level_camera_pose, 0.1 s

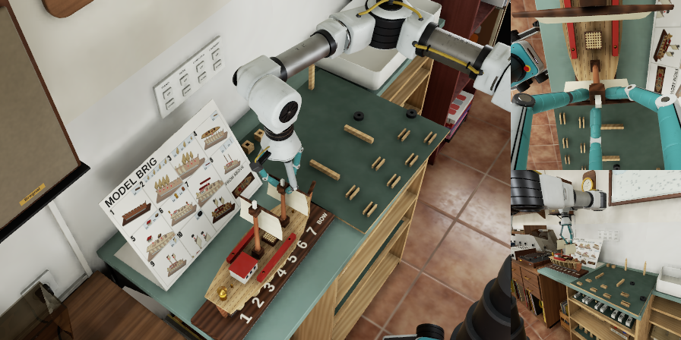R 12 1026 820, 5 99 11, -35 -8 93, 22, tips 0 -16 200, 16 10 200, -15 8 199. Base. Camera 2112, -4 76 64, 100 6 0
R503757455505599511465492593022t500500500i500500500m500500500 B500500500

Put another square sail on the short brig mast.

R503758455505599511465492593020t500502499i499499500
